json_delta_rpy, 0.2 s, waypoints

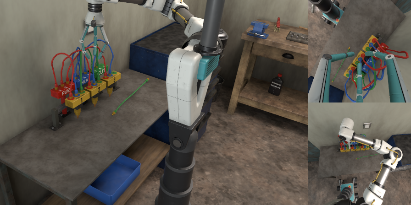R 539 -139 356, 1 5 -100, 100 8 1, 40, tips 0 -26 199, 23 13 200, -23 13 200. Base. Camera -289 877 929, 38 -76 -53, -87 -49 8

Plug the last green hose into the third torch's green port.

{"arm": {"position": {"x": -28.5, "y": -33.6, "z": -65.2}, "rotation": {"roll": 1.1, "pitch": 0.2, "yaw": 12.0}, "thumb": {"thumb_x": 0.0, "thumb_y": -0.1, "thumb_z": 0.0}, "index": {"index_x": -0.1, "index_y": -0.1, "index_z": 0.1}, "middle": {"middle_x": 0.0, "middle_y": -0.1, "middle_z": 0.1}}, "base": {"forward": -0.1, "left": 0.0, "turn_left": 0.0}}
